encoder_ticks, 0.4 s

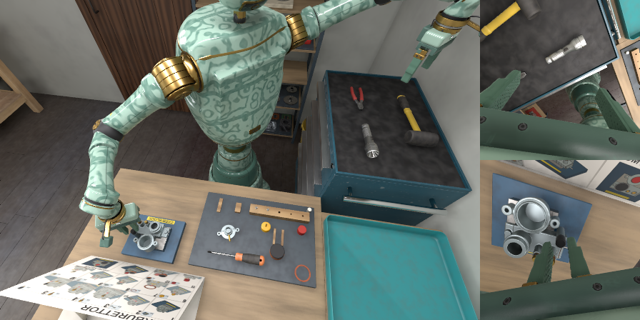R joints -36 44 48 111 100 -123 45, 199 -571 121, 0 0 -100, -30 -95 0, 22. L joints 138 54 -114 87 161 -130 77, 458 361 476, 0 0 -100, 0 -100 0, 110. Torso joints 393. Base. Camera 637 -446 867, -48 36 -80, 60 80 0
1644,2543,2593,3310,3185,649,2562,22,3623,2665,746,3041,3877,572,2929,110,393,0,0,2048

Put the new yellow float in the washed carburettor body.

1624,2644,2536,3423,3260,650,2765,20,3624,2664,746,3040,3878,571,2929,110,393,0,0,2048
